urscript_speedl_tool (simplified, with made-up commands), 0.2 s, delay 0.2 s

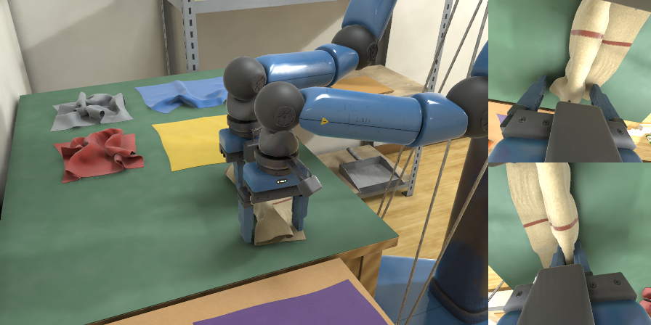R 0 495 761, 1 100 1, -94 2 -33, 19. L 41 492 621, -3 100 -1, 94 4 34, 86. Base. Camera 1312, -1 50 86, 100 2 0

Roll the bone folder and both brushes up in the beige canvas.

right: speedl(in_tool([0.000, 0.000, 0.000, 0.00, 0.00, 0.00]), a=5)
right: rq_move(219)
left: speedl(in_tool([-0.001, 0.000, -0.005, 0.00, 0.00, 0.00]), a=5)
left: rq_move(21)
set_base([0.000, 0.000, 0.00])
